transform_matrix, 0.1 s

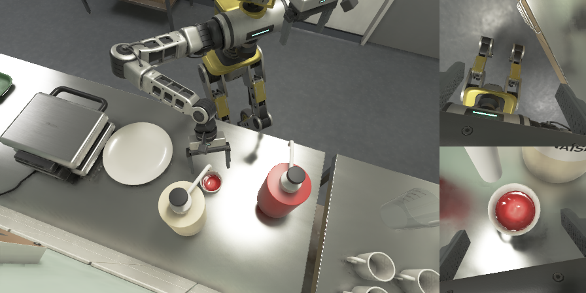R 474 -379 965, 48 -13 -87, -28 -96 0, 110. L 340 -34 1277, 0 0 -100, 0 -100 0, 110. Camera 761 -501 1758, -39 21 -90, 44 90 2
right matrix: 0.835 -0.275 0.477 0.474 -0.240 -0.961 -0.134 -0.379 0.495 -0.003 -0.869 0.965; gripper: 0.110
left matrix: 1.000 0.001 0.001 0.340 0.001 -1.000 -0.002 -0.034 0.001 0.002 -1.000 1.277; gripper: 0.110

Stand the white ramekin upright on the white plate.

right matrix: 0.835 -0.275 0.477 0.482 -0.241 -0.961 -0.134 -0.381 0.495 -0.003 -0.869 0.950
